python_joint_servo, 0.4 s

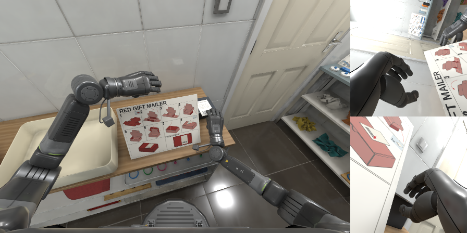R joints 17 29 -51 82 -92 -49 126, 556 -181 876, 91 0 -41, 41 0 91, 24, tips 15 27 124, 21 66 126, 4 66 126, -12 67 122, -28 69 109. L joints 35 35 -23 117 69 -58 -53, 495 94 1096, 67 -26 -69, -1 93 -36, 34, tips 15 -22 124, 21 -71 125, 4 -72 125, -12 -72 122, -28 -74 109. Torso joints 362. Base. Head 0 50. Camera 71 0 1450, 64 0 -77, 0 -100 0
right.servo_j([0.295, 0.506, -0.886, 1.436, -1.613, -0.851, 2.208])
right.gripper.move(0.024)
right.move_thumb(0.015, 0.027, 0.124)
right.move_index(0.021, 0.066, 0.126)
right.move_middle(0.004, 0.066, 0.126)
right.move_ring(-0.012, 0.067, 0.122)
right.move_little(-0.028, 0.069, 0.109)
left.servo_j([0.609, 0.606, -0.402, 2.035, 1.196, -1.014, -0.922])
left.gripper.move(0.034)
left.move_thumb(0.015, -0.022, 0.124)
left.move_index(0.021, -0.071, 0.125)
left.move_middle(0.004, -0.072, 0.125)
left.move_ring(-0.012, -0.072, 0.122)
left.move_little(-0.028, -0.074, 0.109)
torso.move(0.362)
base.move(0.000, 0.000, 0.000)
head.move(0.001, 0.872)

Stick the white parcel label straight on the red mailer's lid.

right.servo_j([0.331, 0.476, -0.889, 1.384, -1.617, -0.838, 2.219])
right.gripper.move(0.025)
right.move_little(-0.028, 0.068, 0.109)
left.move_thumb(0.015, -0.022, 0.125)
